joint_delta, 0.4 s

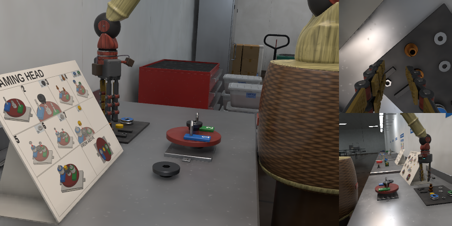R joints -5 43 27 74 0 36 -45, 684 58 87, -1 0 -100, 77 -64 -1, 36. Torso joints 407. Camera 264 1150 373, 19 -95 -23, -98 -20 5

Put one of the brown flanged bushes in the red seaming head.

R502561472428496531469500
